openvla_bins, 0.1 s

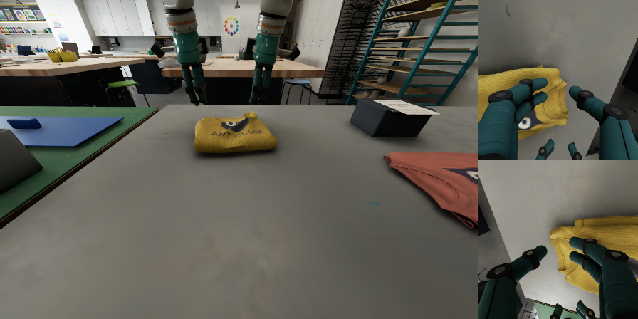R 49 -190 469, -12 65 75, 1 76 -65, 31, tips 0 -25 145, 12 24 147, -12 24 146. L -108 -181 452, 7 66 75, -2 -75 66, 30, tips 0 24 145, 12 -23 147, -12 -23 147. Base. Head 0 35. Camera 196, 0 -82 -57

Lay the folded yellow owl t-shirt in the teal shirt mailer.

130 128 124 127 127 127 62 128 128 128 128 128 128 128 128 128 127 128 124 127 128 128 61 128 128 128 128 128 128 128 128 128 128 128 128 128 128
